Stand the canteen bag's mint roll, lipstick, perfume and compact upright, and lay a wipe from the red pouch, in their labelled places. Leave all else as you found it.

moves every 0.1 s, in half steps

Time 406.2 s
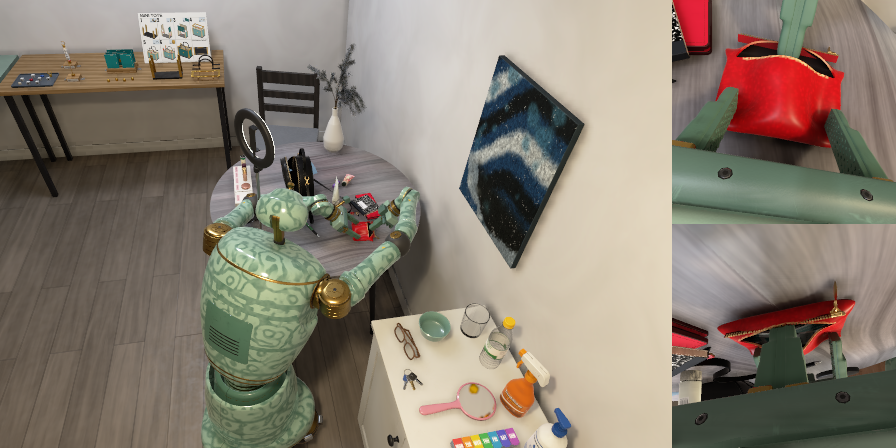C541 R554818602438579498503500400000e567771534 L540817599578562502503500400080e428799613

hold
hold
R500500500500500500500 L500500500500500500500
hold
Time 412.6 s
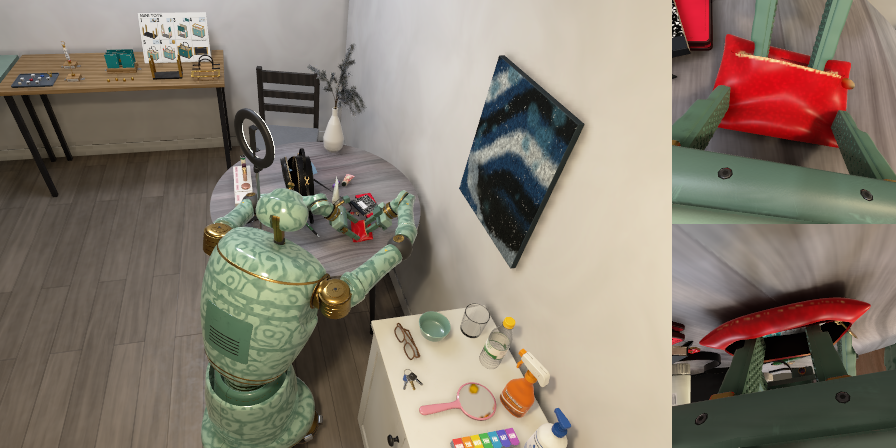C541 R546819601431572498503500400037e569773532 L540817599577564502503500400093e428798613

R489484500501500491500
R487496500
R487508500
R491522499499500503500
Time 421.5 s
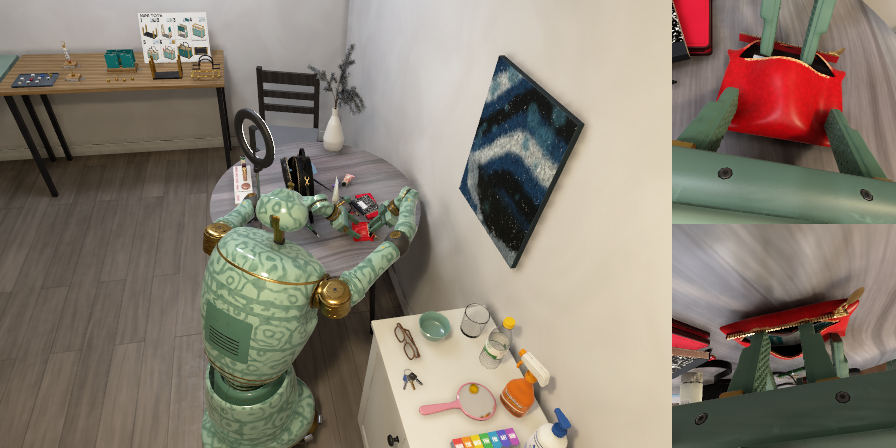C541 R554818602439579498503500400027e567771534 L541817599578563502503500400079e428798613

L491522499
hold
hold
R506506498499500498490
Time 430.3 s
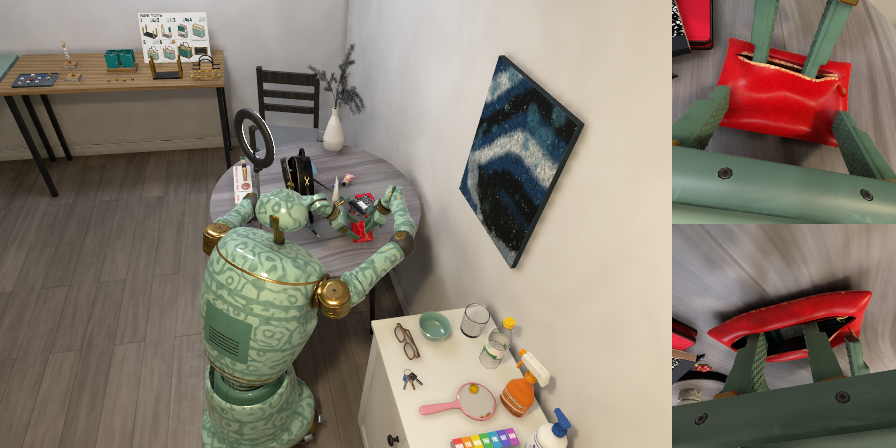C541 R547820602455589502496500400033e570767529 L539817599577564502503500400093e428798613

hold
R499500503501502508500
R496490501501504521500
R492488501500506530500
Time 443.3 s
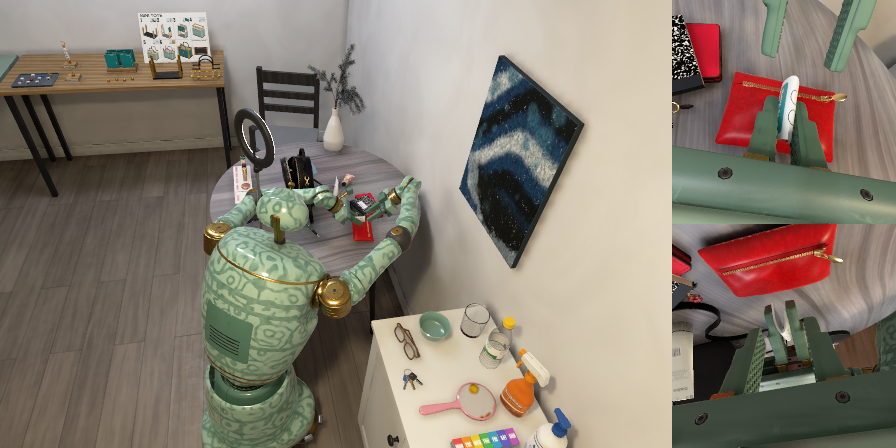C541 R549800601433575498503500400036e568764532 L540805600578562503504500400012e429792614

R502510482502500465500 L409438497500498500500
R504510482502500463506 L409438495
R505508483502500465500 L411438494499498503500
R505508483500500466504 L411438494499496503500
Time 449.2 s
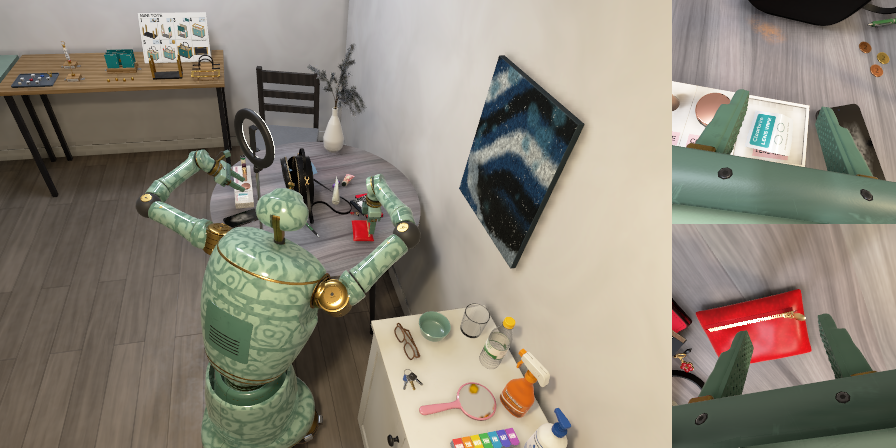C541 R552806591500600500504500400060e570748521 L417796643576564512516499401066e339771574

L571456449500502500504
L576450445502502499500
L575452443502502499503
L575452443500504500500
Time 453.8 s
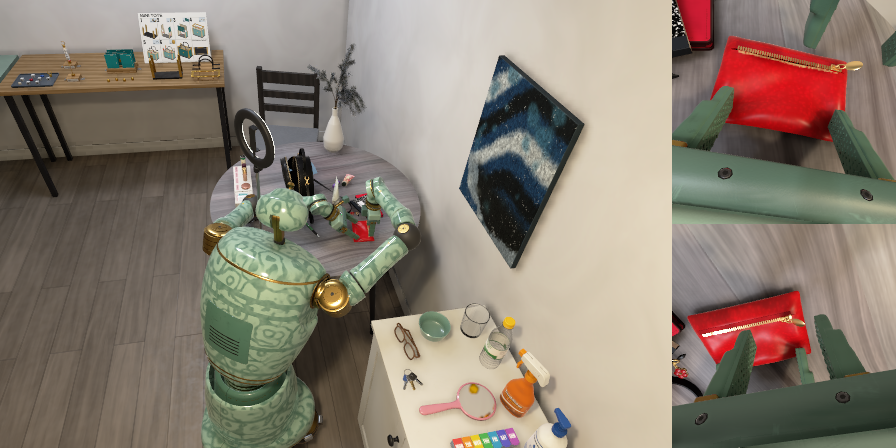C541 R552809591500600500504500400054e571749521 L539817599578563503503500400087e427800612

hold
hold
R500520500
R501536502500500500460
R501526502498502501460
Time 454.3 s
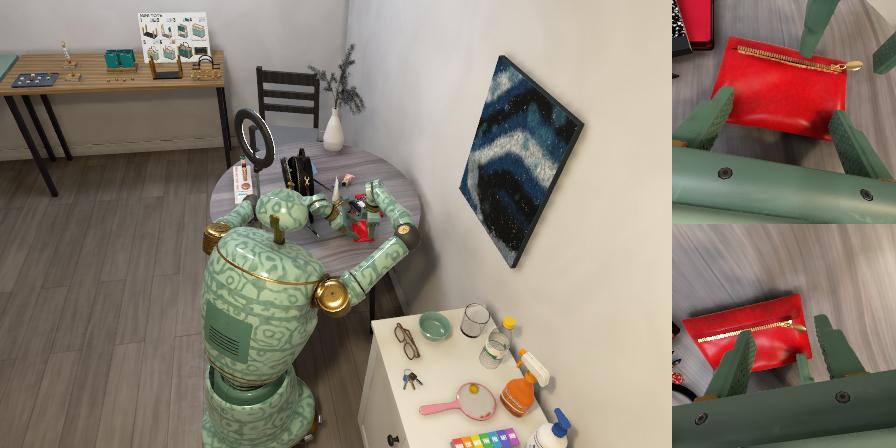C541 R552813591500600500504500400054e572751522 L539817599578563503503500400087e427800612

R500504500500500500460
R500496500500500500487
hold
hold
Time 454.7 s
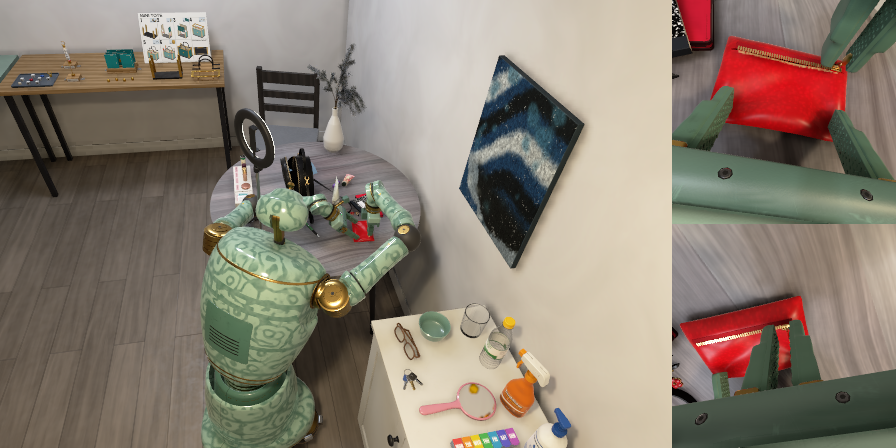C541 R552814591500600500503500400012e571752522 L539817599578563503503500400087e427800612

R500500500500500500488
hold
hold
hold
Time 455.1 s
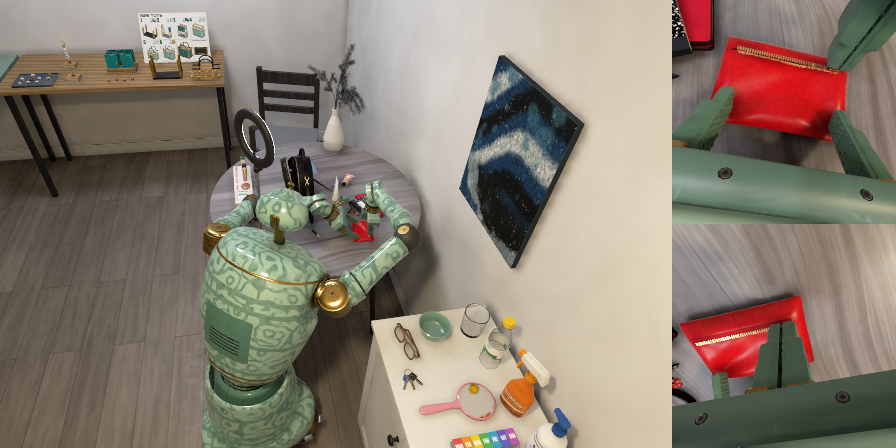C541 R551814591500600500503500400001e571752522 L539817599578563503503500400087e427800612

R501500502
R500500517
R497500533
R495502540
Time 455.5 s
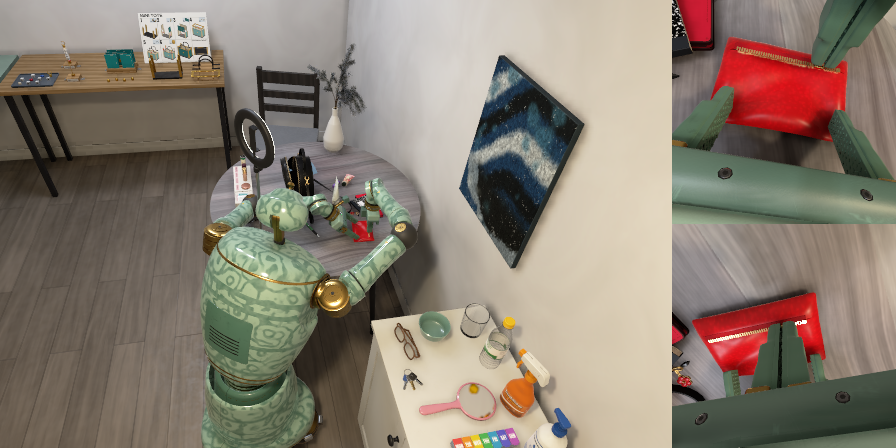C541 R551814596500600500503500400001e569752525 L539817599578563503503500400087e427800612

R498502537
R499500522
R498500507
hold
hold
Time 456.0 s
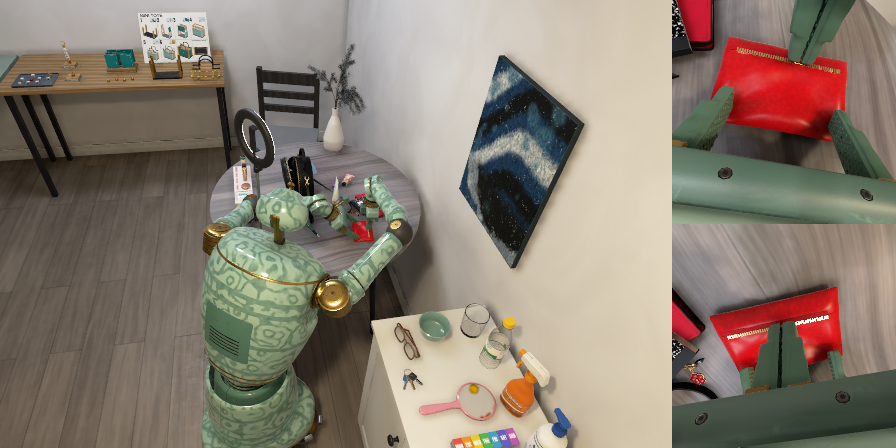C541 R551814599500600500503500400001e566753529 L539817599578563503503500400087e427800612

hold
R499500522
R498500541
R497502550
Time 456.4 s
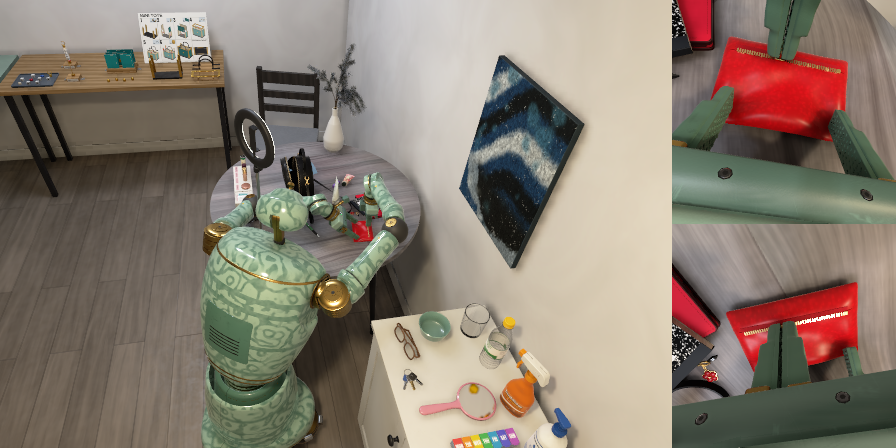C541 R551814605500600499503499400001e563754533 L539817599578563503503500400087e427800612

R499500549
R498500548
R499500545
R499500528
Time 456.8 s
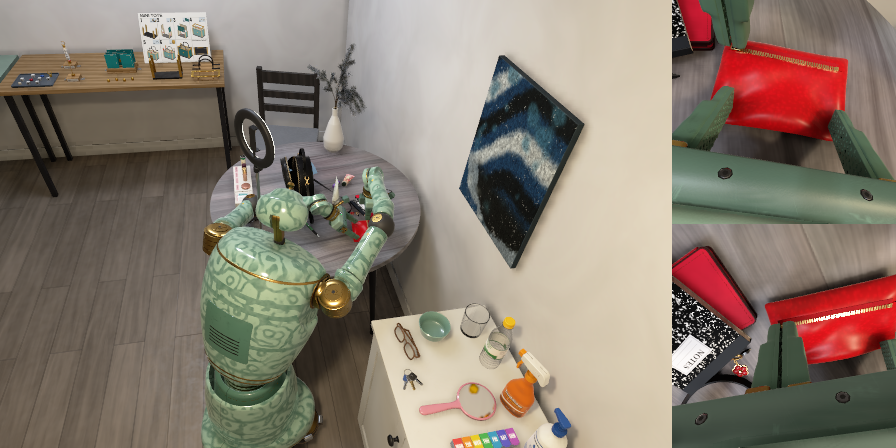C541 R550814614500600499503499400001e552758542 L539817599578563503503500400087e427800612

R500500511
hold
R501500504
hold
R501500504502500499515
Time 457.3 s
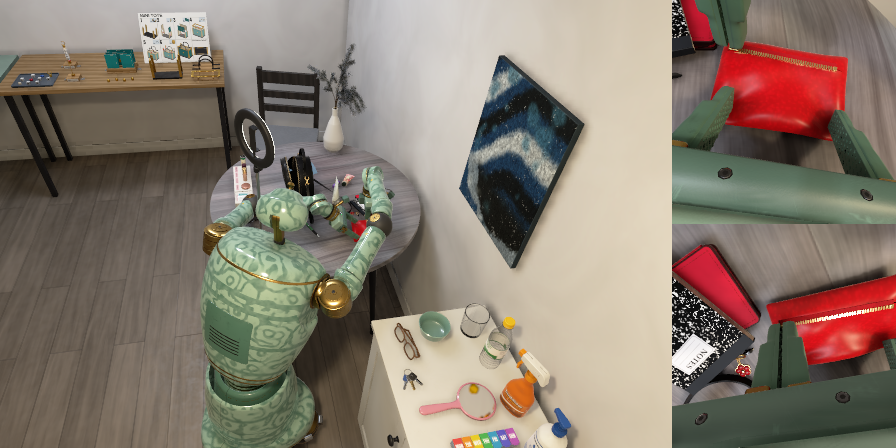C541 R550814615500600499503499400001e551758543 L539817599578563504504501400086e427800612

hold
hold
hold
hold
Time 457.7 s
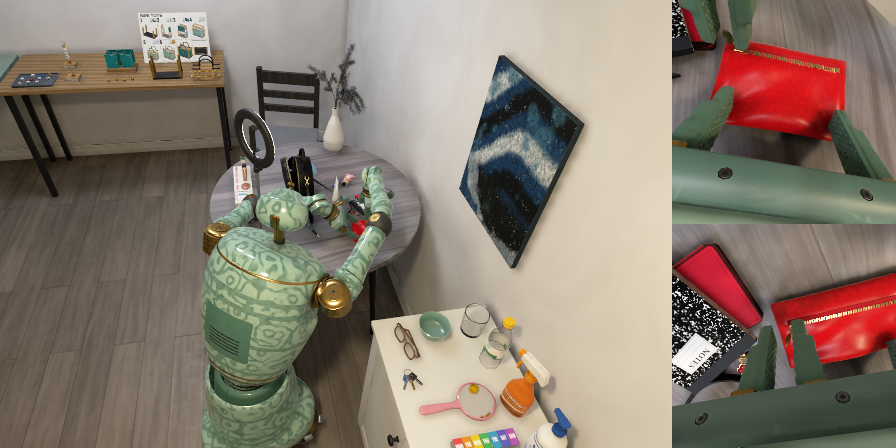C541 R550814616500600500503500400016e551758543 L539817599578563503504500400087e427800612

hold
R501496497 L499512498
R499480498 L499498498
R500460500 L497478499
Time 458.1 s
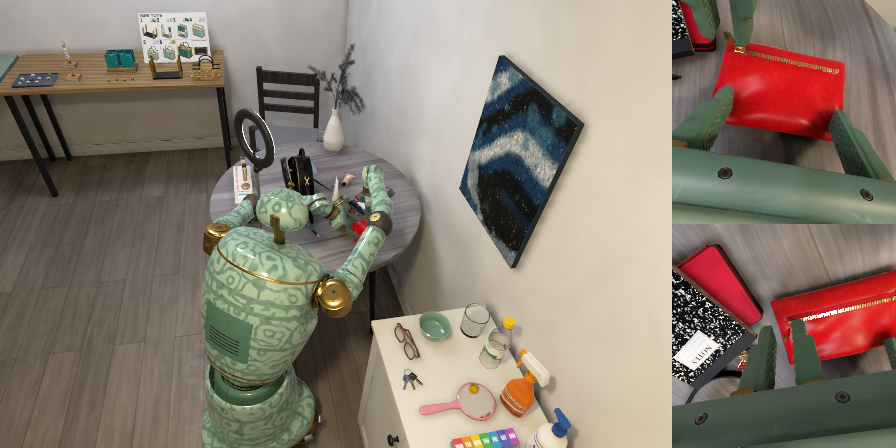C541 R550811615500600500503500400016e551757543 L539815599577564503504500400087e427799613

R501446496 L489458498
R500440489 L480440499
R499436485 L471424498
R500438487 L469426496
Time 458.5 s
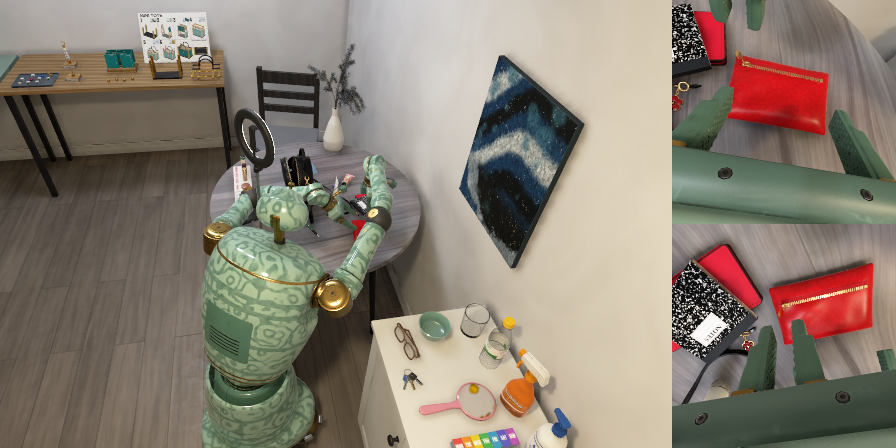C541 R551798613500600500503500400016e549751542 L534802599577564503503500400088e426791615

R499462492 L480454499
L494486500
L500498500
hold
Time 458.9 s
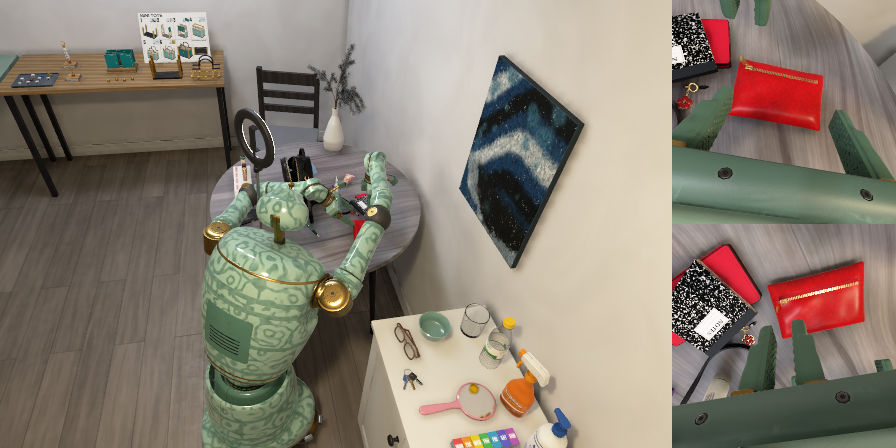C541 R551795613500600500503500400016e548749541 L533798599576565503503500400088e424788615

hold
hold
R499500498
L499500498
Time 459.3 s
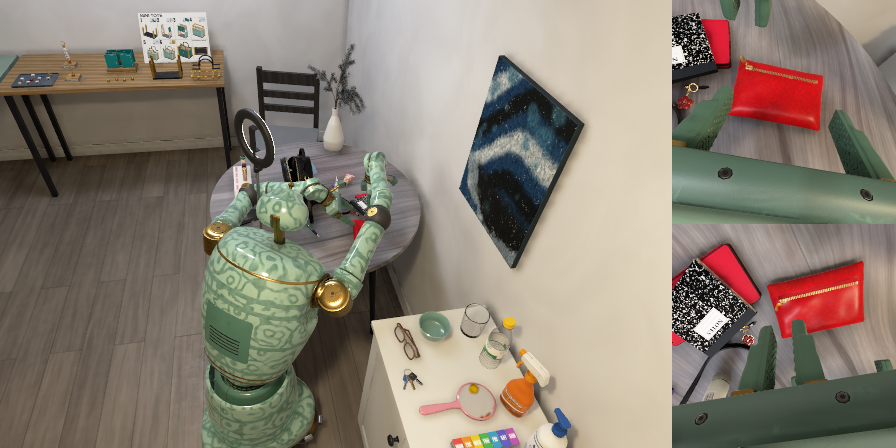C541 R551795613500600500503500400016e548749541 L533798599576564503503500400088e424788615

hold
hold
hold
hold
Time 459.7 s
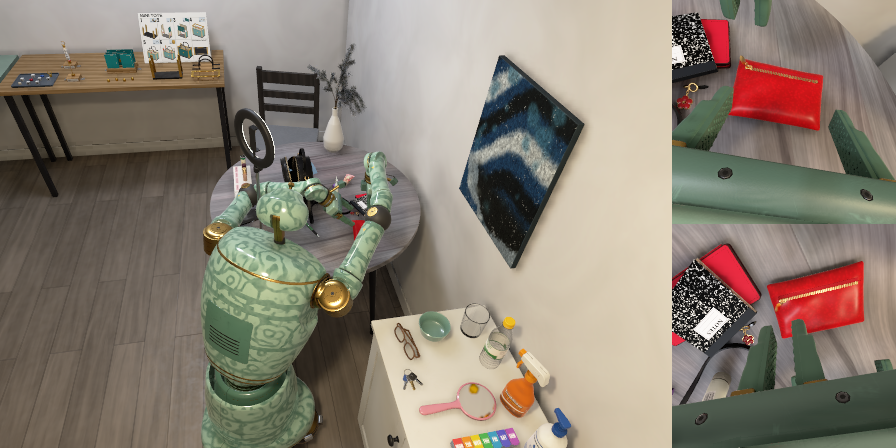C541 R551795613500600500503500400016e548749541 L533798599576564503503500400088e424788615

hold
hold
hold
hold
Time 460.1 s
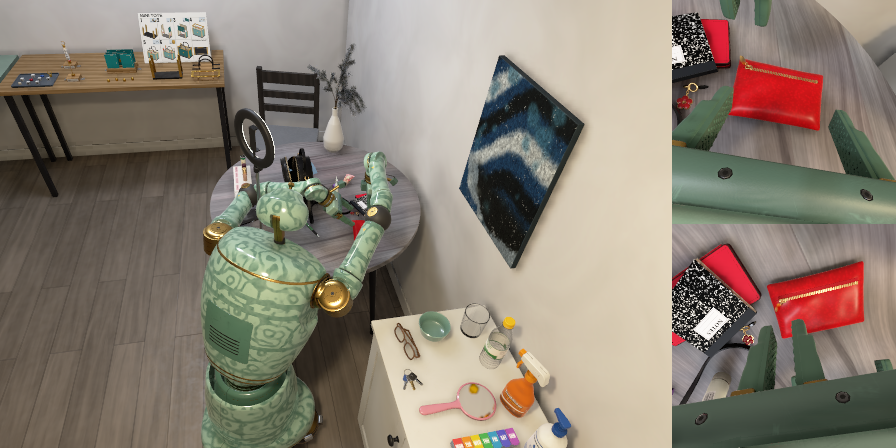C541 R551795613500600500503500400016e548749541 L533798599576564503503500400088e424788615

hold
hold
hold
hold
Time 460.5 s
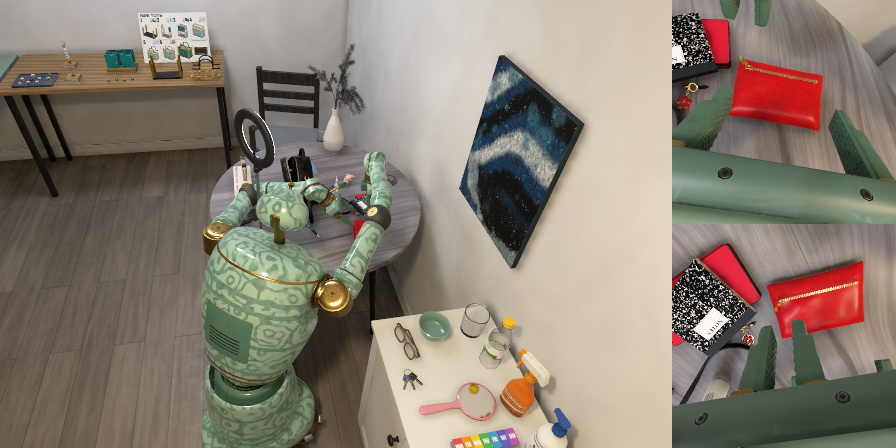C541 R551795613500600500503500400016e548749541 L533798599576564503503500400088e424788615

hold
hold
hold
hold
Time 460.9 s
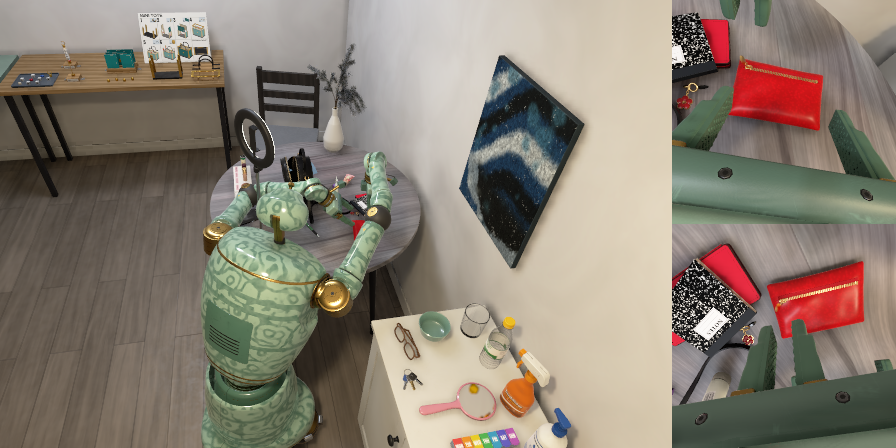C541 R551795613500600500503500400016e548749541 L533798599576564503503500400088e424788615

done
